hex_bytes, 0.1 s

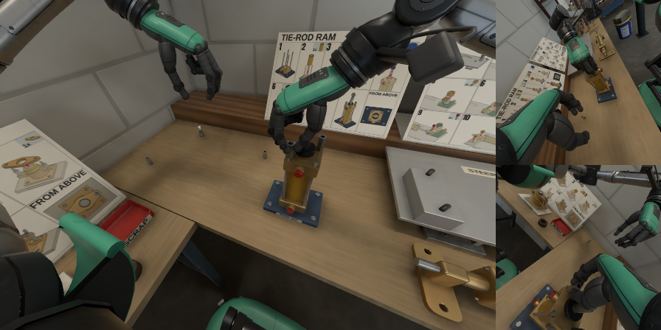R 69 205 253, -2 100 4, -98 -3 22, 6, tips 15 35 124, 23 53 125, 6 57 126, -10 43 56, -22 42 51. L -118 134 362, 1 100 0, -100 1 6, 40, tips 15 -20 125, 23 -74 125, 6 -75 126, -10 -41 66, -22 -39 60. Base. Head 24 36. Camera 1256, -5 71 71, 100 7 0

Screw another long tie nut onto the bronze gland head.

7FD800810800800800FFF80080080080080080080080080080080080080080080080080080080080080095A800800800800800800800800800800800800800800800800800800800800
